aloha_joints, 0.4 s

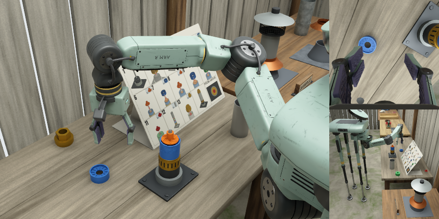R joints 34 111 -76 103 -68 101 -55, 657 159 150, 2 -5 -100, -79 -62 1, 73. Torso joints 572. Base. Camera 4 546 740, 63 -54 -56, -64 -77 2
[0.599, 1.942, -1.318, 1.804, -1.185, 1.757, -0.957, 0.61, 0.572, 0.000, 0.000, 0.000]

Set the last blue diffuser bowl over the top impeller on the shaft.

[0.501, 1.826, -1.460, 1.740, -1.303, 1.639, -0.971, 0.61, 0.572, 0.000, 0.000, 0.000]
